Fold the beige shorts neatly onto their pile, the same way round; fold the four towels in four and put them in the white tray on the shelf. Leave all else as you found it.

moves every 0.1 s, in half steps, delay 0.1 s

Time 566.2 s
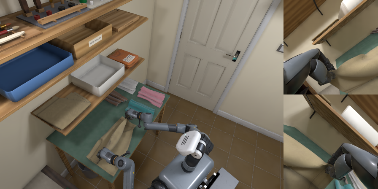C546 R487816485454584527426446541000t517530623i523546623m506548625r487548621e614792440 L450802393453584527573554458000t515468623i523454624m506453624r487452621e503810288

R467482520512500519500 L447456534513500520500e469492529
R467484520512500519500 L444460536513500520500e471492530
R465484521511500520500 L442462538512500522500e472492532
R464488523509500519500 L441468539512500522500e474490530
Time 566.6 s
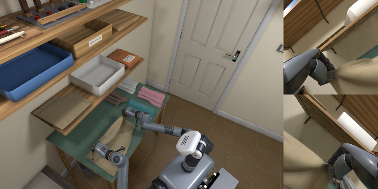C546 R479811490442575533435434536000t517531623i523546623m506548625r487548621e606798434 L438792400441573534564568464000t515468623i523453624m506453624r487452621e496809294

R461490526511500517500 L439476540513500520500e475490532
R457492530512500519500 L433482543512500519500e473490536
R452498531511500517500 L429486547512500519500e472488543
R451502529511500517500 L425488548511500517500
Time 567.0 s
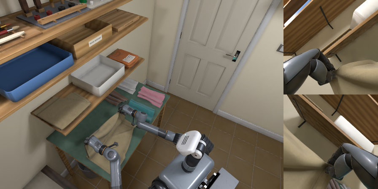C546 R470808496433563538445423531000t517531623i523546623m506548625r487548621e590803424 L424786409431561539553579470000t515468623i523453624m506453625r487452621e490806301

R454502527509500519500 L432492544511500517500
R470504515507500516500 L458496525511500517500
R491502503507502513500 L491504505508500514500
R517506489507502510500 L526514484507500513500
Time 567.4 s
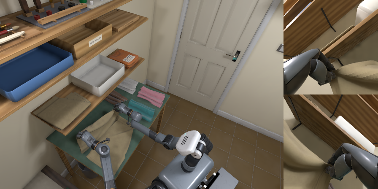C546 R460809501425552541455415525000t517531623i523546623m506548625r487548621e571798417 L410784418424549543543587477000t515468623i523453624m506453625r487452621e485804310

R533510480505502509500e532532478 L552526468508502512500
R543516473504502507500 L568538456507502510500
R545520469504500507500 L574546450507500510500
R541522470504498507500e545532475 L572548451505500509500
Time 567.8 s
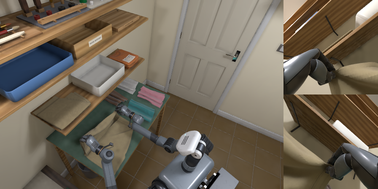C546 R466811497422545544461411522000t517531623i523546623m506548625r487548621e575803412 L419789413420540545535592481000t515468623i523453624m506453625r487452621e490807301

R536520474 L565548458504500507500
R532520478500500500500 L559550464
R527520483499500496500 L552552465e521498461
R523520484499500496500 L549554468
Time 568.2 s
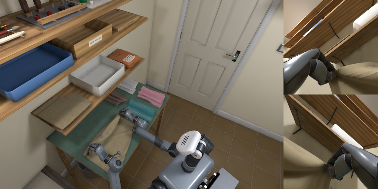C546 R474815492421542545463409521000t517531623i523546623m506548625r487548621e584809407 L433800403419535547530594483000t515468623i523453624m506453625r487452621e498809290

R523520484499500496500 L548558469
R520520484496500496500 L545562472
R519520488496500496500 L539558474
R510512493 L526536484
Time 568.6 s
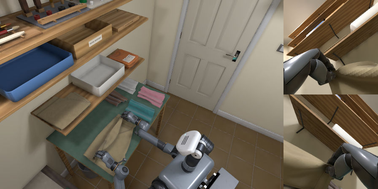C546 R479820488423546544460411522000t517531623i523546623m506548625r487548621e589812403 L444812397418534547530594483000t515468623i523453624m506453625r487452621e502808283

L509512495
R500500500
hold
hold
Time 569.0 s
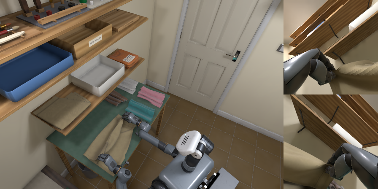C546 R480822487423547544459412523000t517531623i523546623m506548625r487548621e590813403 L447817395418534547530594483000t515468623i523453624m506453625r487452621e504808281

L500500500501500501500
L500500500
hold
hold
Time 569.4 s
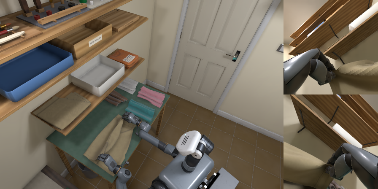C546 R481822487423547544459412523000t517531623i523546623m506548625r487548621e591813403 L447817395418534547530594484000t515468623i523453624m506453625r487452621e504808281

hold
hold
R507506496497500494500 L512512492496500493500
R514514492495500489500 L522524485492500486500
R520518489492500486500 L527528483489500483500
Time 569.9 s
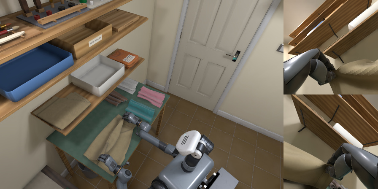C546 R481823487425550543457413524000t517531623i523546623m506548625r487548621e591813403 L448819394420538546533593482000t515468623i523453624m506453625r487452621e505808281

R519516491492500486500 L526526484489500483500
R517518492492500486500 L523528484489498483500
R514518492492500486500 L522528485489498483500
R514520492491500487500 L520526487491500484500
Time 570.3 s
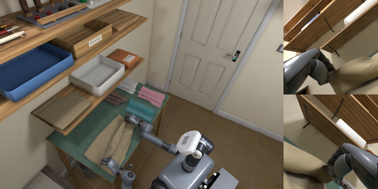C546 R486827485431560540448420529000t517531623i523546623m506548625r487548621e599814404 L454825390425551542545586475000t515468623i523453624m506453625r487452621e511809277

R516518493492498488500 L519524488491500484500
R516518493493498487500 L517524486489500483500
R514518492492500486500 L516522488489500483500
R513520491492500486500 L516524488489500483500
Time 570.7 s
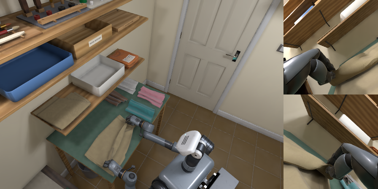C546 R489832483437569536440427533000t517531623i523546623m506548625r487548621e606813408 L458831387432563538555577469000t515468623i523453624m506453625r487452621e516809274

R513518493492500486500 L515522489489500483500
R511518495492500486500 L513522491491500481500
R511518495493500487500 L512520492492500483500
R507512496495500491500 L507512496495500491500
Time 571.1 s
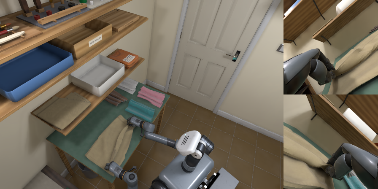C546 R492836482445577532433436538000t517531623i523546623m506548625r487548621e611811414 L462836385442574533565567464000t515468623i523453624m506453625r487452621e520809273

L503504497497500497500
hold
hold
hold
R500500500499500496500t503530488i499485492m500491495r500501500 L500500500497500494500t505470488i499517492m500508495r500499501
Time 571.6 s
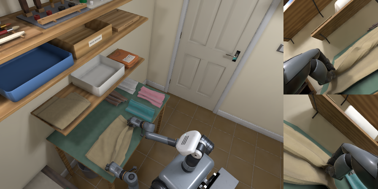C546 R493837481447579530431439539000t517531623i523546623m506548625r487548621e613810416 L462837384444576532567564463000t515468623i523453624m506453625r487452621e521809272

R500500500495500491500t502518494i500498498m500502498r499508500 L500500500493500490500t503483494i500503498m500497498r499491502
R500498500493500490500t500500499i502517502m500516500r498518501 L500498500492500488500t502501499i501484501m500485500r499484501
R500498500492500488500t500490501i502523501m500519500r498521501 L499498499493500487500t501511500i502477501m500474502r498482500
R500500500493500487500t500486501i502521500m500522500r499514500 L499498499493500487500t501516501i502478500m500478500r498483499
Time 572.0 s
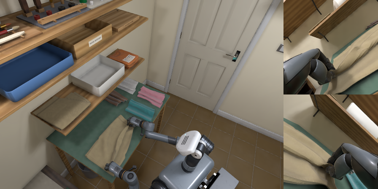C546 R493837481451582528428443540002t517533622i524551624m506553624r487555621e614808421 L462838384448581529570559460000t516465622i524449624m506448624r487445622e522809273

R499500501495500489500i501515500m500513500r499508499 L500500500493500487500t500513502i501485500m500487500
R499500501493500490500t500496501i501506500m500506500r500505499 L499500501493500487500t500505501i501494500m500497499r499494500
R500498500492500488500e502474537 L499500501491500487500
R500500500493500487500t500501500 L500498500491500487500t500499500r500499500
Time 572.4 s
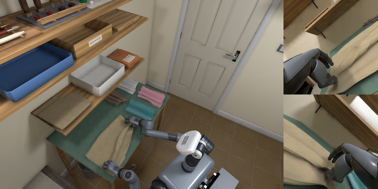C546 R493838481458587524424451543036t517520623i526573625m506573625r485570621e615804427 L462838384457587525576550458037t517480624i526427625m506427625r485428621e522810274

R500500500495500489500 L500500500493500487500
R499498499495500489500 L499500499493500487500
R499500499493500487500 L500500500492500488500
R499500501492500488500 L500500500492500488500
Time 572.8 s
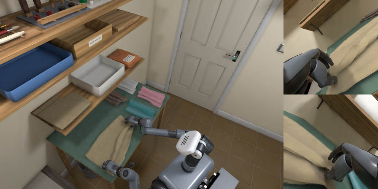C546 R493838481466592520420461545035t517521623i526573625m506573625r485573621e614799433 L462838384466592520580540455036t517479624i526427625m506427625r485427621e520811277

R499500501493500490500 L500500500493500487500
R500498500496500493500
hold
L500500500
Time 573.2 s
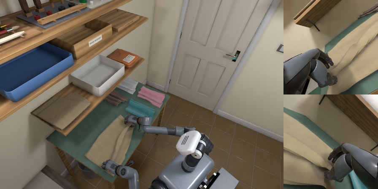C546 R493838481473595516417469547035t517521623i526573625m506573625r485573621e612795437 L463838384473595516583531454036t517479624i526427625m506427625r485427621e519812279

hold
hold
R513504493496500493500 L516502493495502491500
R527506485492500486500 L532504484489502485500
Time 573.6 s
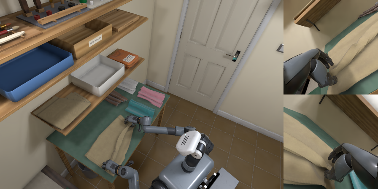C546 R493838481474595515417470547035t517521623i526573625m506573625r485573621e613795437 L463838384473595515583531453036t517479624i526427625m506427625r485427621e519812279

R532502481491500484500e519476518 L536502480489500483500
R533502480491500484500 L535502481489500483500
R533500480491500484500 L532502484491500484500
R535500481491500484500 L529500484492500486500
